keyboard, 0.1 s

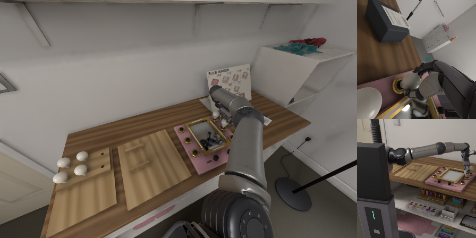R 287 507 522, 0 100 -1, 80 -1 -60, 39, tips 13 12 105, 20 64 105, 5 64 105, -9 37 47. Base. Head -40 43. Camera 599, 0 68 73, 100 0 0

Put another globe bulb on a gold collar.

> e1 thumb 0 -1 0 index 0 2 0 middle 0 2 0
